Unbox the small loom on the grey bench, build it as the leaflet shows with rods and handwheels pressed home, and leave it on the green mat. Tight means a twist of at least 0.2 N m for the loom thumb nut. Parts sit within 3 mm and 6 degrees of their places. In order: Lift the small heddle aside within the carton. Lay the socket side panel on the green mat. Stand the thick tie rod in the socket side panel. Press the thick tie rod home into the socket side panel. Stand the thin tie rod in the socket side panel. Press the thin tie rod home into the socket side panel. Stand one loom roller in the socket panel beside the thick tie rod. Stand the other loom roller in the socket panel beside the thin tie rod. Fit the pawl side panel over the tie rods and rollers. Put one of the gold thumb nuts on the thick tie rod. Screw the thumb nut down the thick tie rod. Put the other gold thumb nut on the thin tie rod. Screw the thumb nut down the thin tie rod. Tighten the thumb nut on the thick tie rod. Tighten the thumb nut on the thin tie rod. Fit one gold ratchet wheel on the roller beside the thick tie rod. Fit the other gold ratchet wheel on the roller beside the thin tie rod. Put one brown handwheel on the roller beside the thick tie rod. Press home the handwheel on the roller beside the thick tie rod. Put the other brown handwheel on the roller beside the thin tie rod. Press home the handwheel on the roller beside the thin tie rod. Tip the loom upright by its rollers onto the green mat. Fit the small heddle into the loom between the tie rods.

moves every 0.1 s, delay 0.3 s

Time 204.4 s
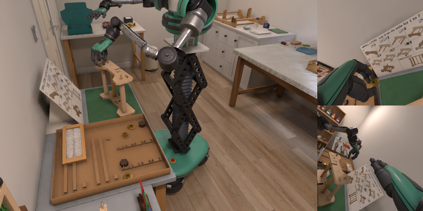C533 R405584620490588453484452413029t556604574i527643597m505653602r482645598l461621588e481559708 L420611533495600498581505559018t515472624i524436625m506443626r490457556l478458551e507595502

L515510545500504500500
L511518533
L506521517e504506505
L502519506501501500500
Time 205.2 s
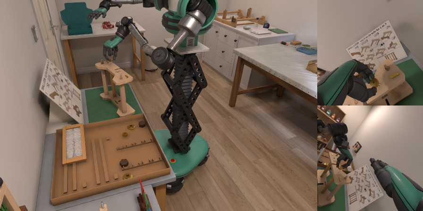C533 R405584620490588453484452413029t556604574i527643597m505653602r482645598l461621588e481559708 L428619562494600498585506553018t515472624i524436625m506443625r490457556l478458551e505600514

hold
hold
L498500499499500498500
L497501499499500497500
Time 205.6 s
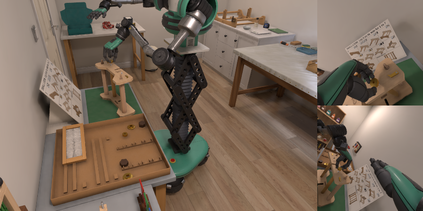C533 R405584620490588453484452413029t556604574i527643597m505653602r482645598l461621588e481559708 L428620562494600499585506552018t515472624i524436625m506443625r490457556l478458551e505600513

hold
L499500500500500499500
hold
hold
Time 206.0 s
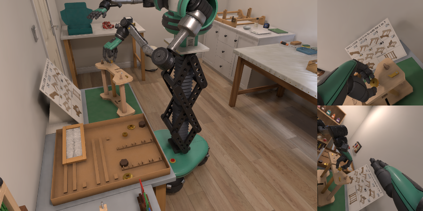C533 R405584620490588453484452413029t556604574i527643597m505653602r482645598l461621588e481559708 L427620562497600498585504552018t515472624i524436625m506443625r490457556l478458551e504600514

L500500500
L500502500501500499500
L499504500501500497500
L499505500
L500505500
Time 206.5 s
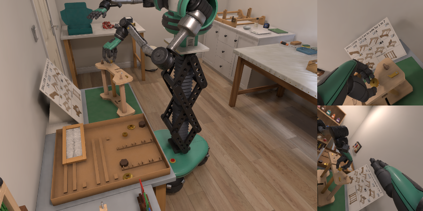C533 R405584620490588453484452413029t556604574i527643597m505653602r482645598l461621588e481559708 L427620562497600498585504552018t515472624i524436625m506443625r490457556l478458551e504600514

L501506500
L501506499
L500506499
L500506500
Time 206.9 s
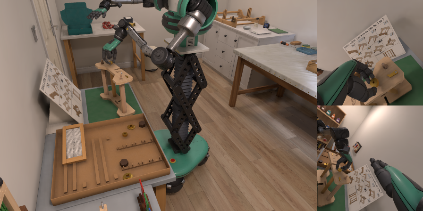C533 R405584620490588453484452413029t556604574i527643597m505653602r482645598l461621588e481559708 L427622562500600498585501552018t515472624i524436625m506443625r490457556l478458551e504600515

L500499500t502488497m500504498
hold
hold
hold
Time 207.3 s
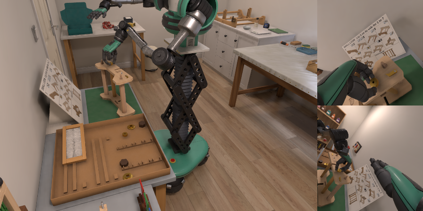C533 R405584620490588453485452413029t556604574i527643597m505653602r482645598l461621588e481559708 L427624562499600498585501552017t515472624i524437625m506443625r490457556l478458551e504600515

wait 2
Lt501493498i499504499m500502499
Lt500499500i500501500m500501500
Lt500501500i500499500m500499500
Lt500501500i500499500m500499500
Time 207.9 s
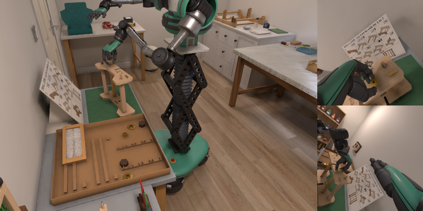C533 R405584620490588453484452413029t556604574i527643597m505653602r482645598l461621588e481559708 L427623562500600498585501552020t515473624i524435625m506442626r490457556l478458551e504600515

Lt500502500i500498500m500498500
Lt500502500i500497500m500497500
Lt500504500i500495500m500491500r500502502l500501502
Lt500502500m500490500r500501504l500501503
Li500499500r500503505l501502506
Lr500501506l500500504
L500500501501500500500r500500504l500500502
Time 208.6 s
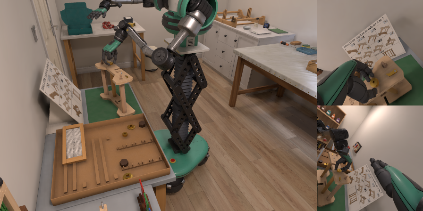C533 R405584620490588453484452413029t556604574i527643597m505653602r482645598l461621588e481559708 L427623562500600498585501552030t515477624i524430625m506433625r490458558l478459552e504600515

L500501502502500498500r500499503l500500502
L500502502502500498500r500500502
L500501501502500498500r500500502
Ll501500501
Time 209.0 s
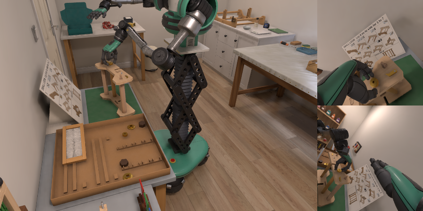C533 R405584620490588453484452413029t556604574i527643597m505653602r482645598l461621588e481559708 L427624562501600500585500552031t515477624i524431625m506430626r490459564l478460557e504600515

L500500500500500500500r500500501
L500500500l501500501
hold
Ll500501501
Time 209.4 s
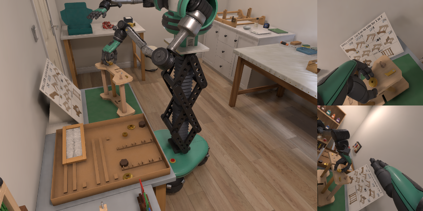C533 R405584620490588453484452413029t556604574i527643597m505653602r482645598l461621588e481559708 L427624563502600501585497552031t515477624i524431625m506430626r490459566l479460558e504601516

L500501500
L499502500
hold
L500502500
L500502500
L500503500
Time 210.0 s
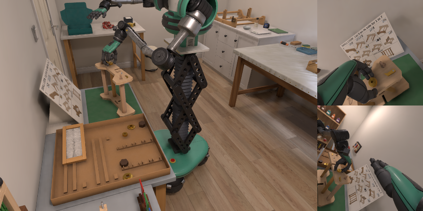C533 R405584620490588453484452413029t556604574i527643597m505653602r482645598l461621588e481559708 L427625563502600501585498552031t515477624i524431625m506430626r490459566l479461560e504601516

L500502500
L501502500
L500500500t500499500
Lm501500500
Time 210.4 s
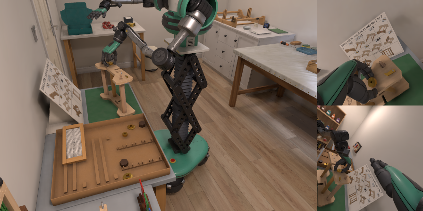C533 R405584620490588453484452413029t556604574i527643597m505653602r482645598l461621588e481559708 L426625563502600501585498552031t515477624i524431625m506431625r490459566l479461560e504601516

hold
hold
hold
Lm500499500
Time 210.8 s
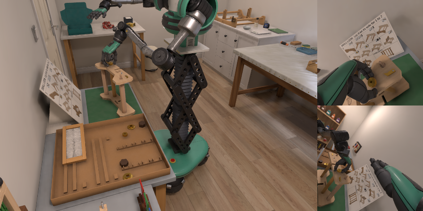C533 R405584620490588453484452413029t556604574i527643597m505653602r482645598l461621588e481559708 L426625563502600501585498552031t515476624i524431625m507431625r490459566l479461560e504601516

L500499500
L501498500
hold
L500498500
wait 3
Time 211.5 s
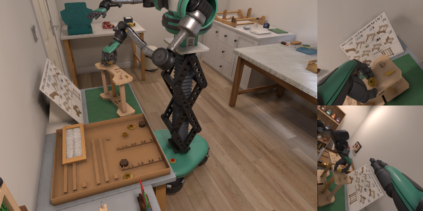C533 R405584620490588453484452413029t556604574i527643597m505653602r482645598l461621588e481559708 L427625563502600501585498552031t515476624i524431625m507430625r490459566l479461560e504601516

L500500500499502500500t500496500i500503500m500504500
L501500499499505500500t500495500i500504500m500505500
L501500499500514500500t500495500i500504500m500505500
L501500499501526500500t500495500i500504500m500505500
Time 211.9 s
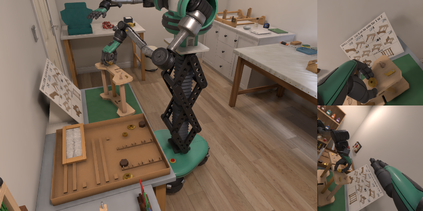C533 R405584620490588453484452413029t556604574i527643597m505653602r482645598l461621588e481559708 L426625563502600501586498552029t515475624i524431625m507431625r490459566l479461560e504601516

L500500500501541500500t500498499i500501500m499500500
L500500500501553500500t500493498i499503499m499502499r500500498l500500499
L500500500501559500500t500488496i499506498m500504498r500500497l501500497
L501499500502560501500t500487496i499507498m500505498r500500497
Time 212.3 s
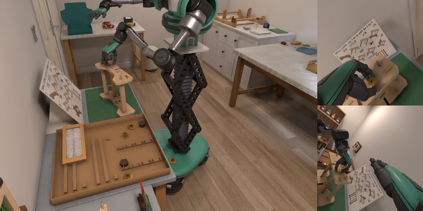C533 R405584620490588453484452414029t556604574i527643597m505653602r482645598l461621588e481559708 L427625563503600500598497520022t516471625i524434626m506436625r490459566l479461560e507599508

L500499499503560501500i499508498m500506498r500500497l501499497
L499499499503560500500r500500497
L499499500502560500500r500500497l500500498
L499499501502560500500r500500497l500500498
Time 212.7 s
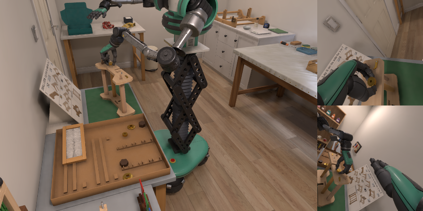C533 R405584620490588453484452413029t556604574i527643597m505653602r482645598l461621588e481559708 L427625562502600499581498441019t516469624i524434625m506436625r490460563l479461556e510593497

L500499500502560500500
L500499500502560500500r500499497l500499498
L500499500502560500500
L500499501501558500500
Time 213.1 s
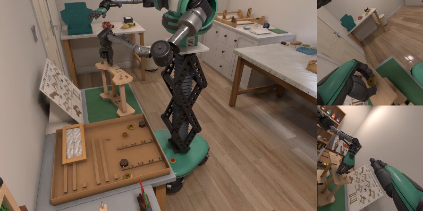C533 R405584620490588453484452413029t556604574i527643597m505653602r482645598l461621588e481559708 L426625562502600500511499401019t516469624i524434625m506436625r490460559l479460554e499586501

L500499501501547500500t499488497r499499499l500499499
L500499500501533500500t500491498i499506499m500504499e480476527
L500499499500518500500t500497499i500502499m500501499r500500499
Lt501500500i500499500m500499500r501501500l500501501
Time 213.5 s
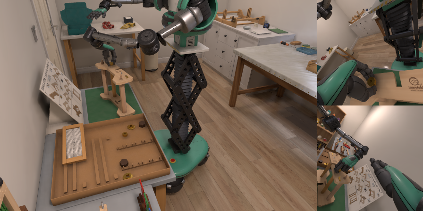C533 R405584620490588453484452413029t556604574i527643597m505653602r482645598l461621588e481559708 L426625563502600500439502421019t515469624i524435625m506436625r490458557l478459552e485576518

L501500499500494500500t500501500i500499500m500499500
L501500500500481500500t500502500i500498500m500498500
L501500500499463500500i500498500
L501500499498449500500e531521454
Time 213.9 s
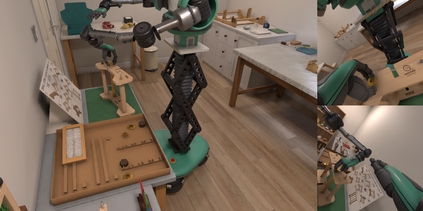C533 R405584620490588453484452413029t556604574i527643597m505653602r482645598l461621588e481559708 L426625563502600500429502430022t516471624i524433625m506435625r491459557l478460552e482573520

L501500498499442500500m500499500
L501499499499440501500
L501500500499439501500t500501500m500499500r500501502l501500502
L501499501500440501500t500502500m500499500
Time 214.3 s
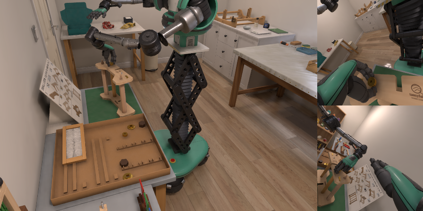C533 R405584620490588453484452414029t556604574i527643597m505653602r482645598l461621588e481558708 L426625562503600499483500401026t515473624i524431625m506433625r491459557l478460552e493580505

L501499502500441500500r499500504
L500499501500442500500r499500504l500500502e518513494
L500500501499442500500r500501503
L500500500499441500500r500500502l500500502
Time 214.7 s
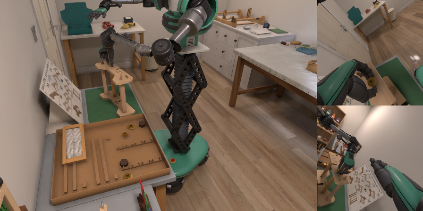C533 R405584620490588453484452414029t556604574i527643597m505653602r482645598l461621588e481559708 L427625562503600499562498422028t515474624i524431625m506432625r491460559l479460554e506585493

L500499500498440501500r500500502
L499499500498440500500t500501500r500500502l500500502
L499500501498446500500m500499500r500500502
L500500501498455500500r500500502
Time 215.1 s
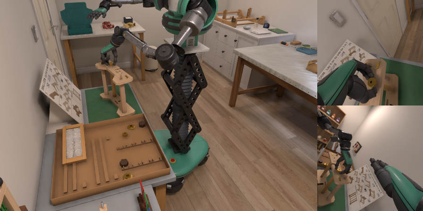C533 R405584620490588453484452413029t556604574i527643597m505653602r482645598l461621588e481559708 L427625562503600501600498492028t515474624i524431625m506432625r490460563l478460557e508592498

L500500500498473500500l500500501
L501500500499489499500
L501501499l501501501
hold
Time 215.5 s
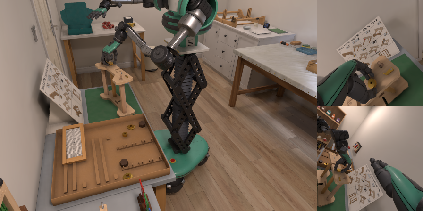C533 R405584620490588453484452413029t556604574i527643597m505653602r482645598l461621588e481559708 L426624563501600501586499551029t515475624i524431625m506431625r490460565l478460558e502597511

hold
Lr500499500
hold
L499500500
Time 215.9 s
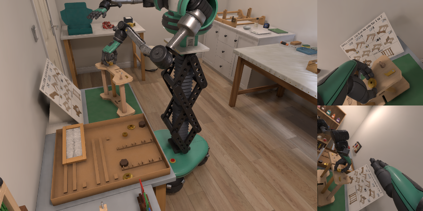C533 R405584620490588453484452413029t556604574i527643597m505653602r482645598l461621588e481559708 L427625562502600500585498552029t515475624i524431625m506431625r490460566l479461559e502597512

hold
L500500500
hold
hold
L501500499500501500500t500496500i500505500m500505500
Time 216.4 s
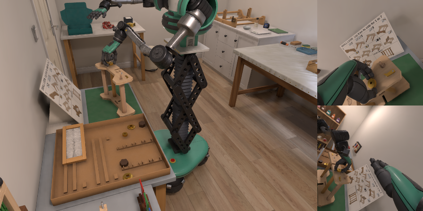C533 R405584620490588453484452413029t556604574i527643597m505653602r482645598l461621588e481559708 L426625562502600500585498552030t515475624i524431625m506431625r490460566l479461559e502597512

L503499498500504500500
L503499498501514500500i499505500m500505500e506496484
L502500499501526500500t500499500i499501500m500500499
L500500500501541500500t500494499i499504499m500502499r500500499l500500499
L501500500501552501500t501489497i499507498m500504498r500500497l500500497
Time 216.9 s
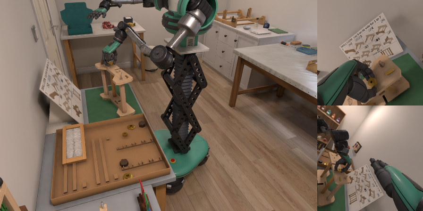C533 R405584620490588453484452414029t556604574i527643597m505653602r482645598l461621588e481559708 L427625562502600500589498545023t515473624i524435626m506436625r490460566l479461559e503596509

L501499500502559501500t501488497
L501499500502560501500t500488497i499509498m500506499r500500497l501500497
L500499500502559500500i499509497m500506498r500500497
L499500500502558500500l501499498
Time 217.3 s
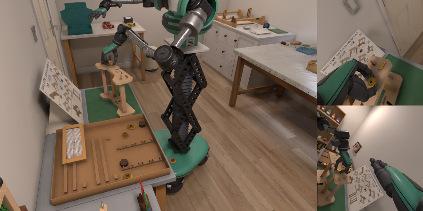C533 R405584620490588453484452414029t556604574i527643597m505653602r482645598l461621588e481559708 L427625562503600500598497480020t516471624i524435626m506436624r490460563l479461557e509592496

L499500499502558500500m500505498r500500497l500500498
L499499500502560501500
L499499500502560500500i499508498r500499497l500500498
L499499501502560500500
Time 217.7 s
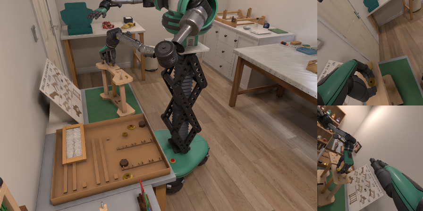C533 R405584620490588453484452413029t556604574i527643597m505653602r482645598l461621588e481559708 L427625562502600499553498415019t516471624i524436625m506438624r491460560l479460554e505585493

L499500500502560500500
L500500500502559500500r499499499l500499499
L500499501501548500500
L500499501501535500500t500490498i499506499m500504499
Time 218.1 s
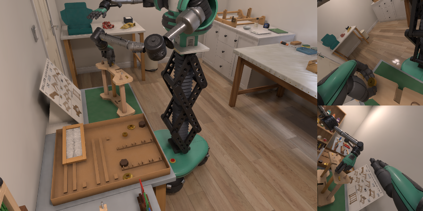C533 R405584620490588454484452413029t556604574i527643597m505653602r482645598l461621588e481559708 L427625562502600500472501404019t516471624i524436625m506437624r491459557l479460552e491579506

L500499500500520500500t500496499i500502499m500502499
Lt500501500i500499500m500500499r501501500l500501501
L501500499499495500500t500501500m500499500
L501500499499483500500t500502500i500498500m500498500
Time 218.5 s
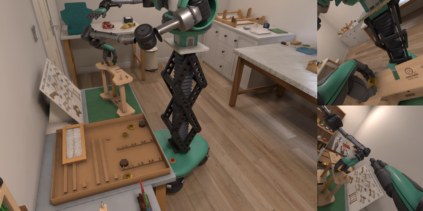C533 R405584620490588453484452413029t556604574i527643597m505653602r482645598l461621588e481559708 L427625562502600501428502431020t515471624i524435626m506437625r490458557l479459552e482573520

L501500499499465500500t500502500i500498500m500498500e519514465
L500500499499450500500t500502500i500498500m500498500
L501500499499442500500t500501500i500498500m500498500r500500502l501500501
L501499499500440500500i500498500l501500502
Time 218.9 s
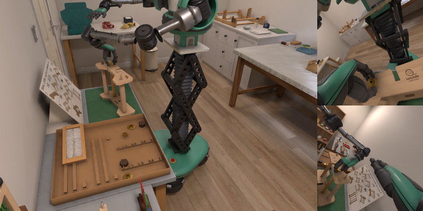C533 R405584620490588453484452414029t556604574i527643597m505653602r482645598l461621588e481559708 L427625562502600500445501416025t515474624i524433626m506435625r491459557l478460552e486576514

L501499500500441500500
L501500501500442500500
L501500502499443500500e528512483
L501499501499443500500r499500501l500500501e522517495
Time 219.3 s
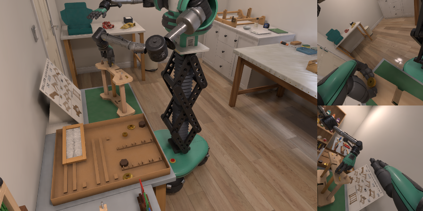C533 R405584620490588453484452413029t556604574i527643597m505653602r482645598l461621588e481559708 L427625562503600500523499403028t515475624i524431626m506433625r491459559l479460554e500583497

L500499501499442500500
L500500500499440500500r500500501
L500500500499440500500
L499500500498440500500
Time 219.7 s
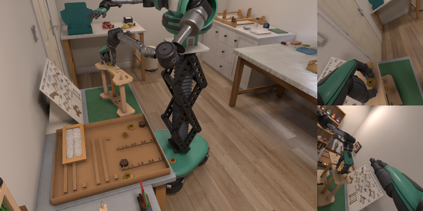C533 R405584620490588453484452414029t556604574i527643597m505653602r482645598l461621588e481559708 L427625562503600500586498449028t515475624i524431626m506432625r490459560l479460555e509589493

L499500500498445500500e480510535
L500500501498453500500i499502500m500500501r499501506l500501505
L500499500498470499500t500496500i499506500m500504501
L501500500499488499500l500500503
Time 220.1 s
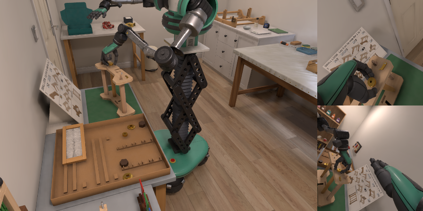C533 R405584620490588453484452413029t556604574i527643597m505653602r482645598l461621588e481559708 L427625562502600502596498527028t515475624i524431626m506433625r491459560l479460555e506596505

L501500499499507499500t500496500i500505500m500505500
L501501499500522500500t500499500i500502499m500502499
L501500499500537500500t500493498i500504498m500503498r500499498l501500499e512490469
L501500500501550500500t501487497i499506498m500505498r500500497l501500497
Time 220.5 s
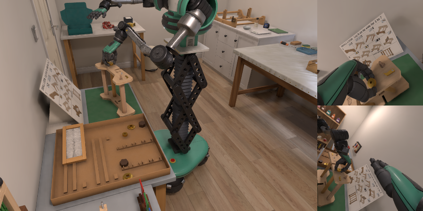C533 R405584620490588453484452414029t556604574i527643597m505653602r482645598l461621588e481559708 L427625562502600501588498547022t515473624i524436626m506435626r490460566l478461560e503596510

L500500500501558500500t500486496i499507498m500505498
L500500500501560500500i499508498m500506498r500500497l501500497
L500500500502559500500t500487496r500500497
L500500500502558500500r500500497l501500498
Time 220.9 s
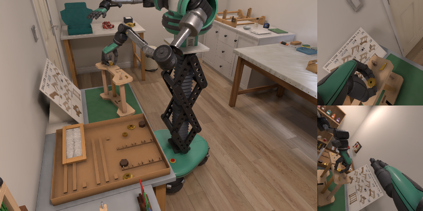C533 R405584620490588453484452413029t556604574i527643597m505653602r482645598l461621588e481559708 L427625562503600500599497486020t516471624i524436625m506437625r490460564l479461557e508592497

L500500499502558501500r500500497l500500498
L499500499502558501500
L499500500502558500500r500499497l500499498
L499500501502559499500
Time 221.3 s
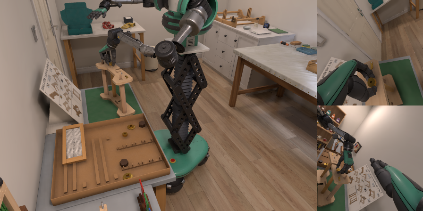C533 R405584620490588453484452413029t556604574i527643597m505653602r482645598l461621588e481559708 L427625562502600499558498419019t516471624i524436625m506437625r490460560l479461554e506585492

L500500501502560499500
L500500500502561500500r500499499l500499499
L500500500501553500500
L500499501501540500500
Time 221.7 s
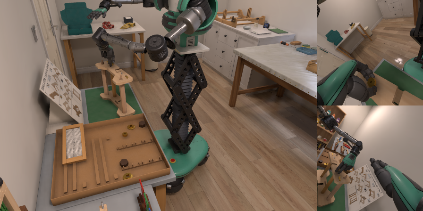C533 R405584620490588454484452413029t556604574i527643597m505653602r482645598l461621588e481559708 L427625562502600500481501402019t516471624i524436625m506437625r490460558l479460552e493580504

L501499500500525500500t500493498i499504499m500503499
L501500499500513500500t500501500i500501500m500501500
L500500499499501500500i500499500m500499500
L500500500499488500500t500501500i500498500m500498500
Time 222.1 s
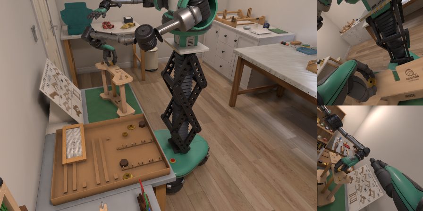C533 R405584620490588453484452413029t556604574i527643597m505653602r482645598l461621588e481559708 L427625562502600501429502429019t516471624i524436625m506437625r490459557l478459552e483573519

L500500499499472500500t500501500i500498500m500497500e515510471
L501500499499455500500t500502500i500498500
L501500499499444500500t500502500i500498500
L502500499499440500500
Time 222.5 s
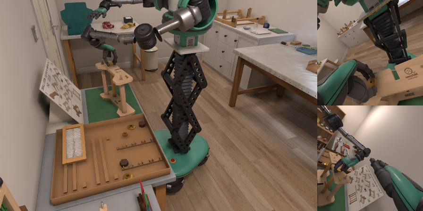C533 R405584620490588453484452414029t556604574i527643597m505653602r482645598l461621588e481559708 L427625562502600500440501420024t516473624i524434626m506434625r490459557l478459552e485575515

L501499500500440500500t500499500m500499500
L501499501500441500500t500499500
L501500501499443500500
L501500501499443500500m500501499e524515491
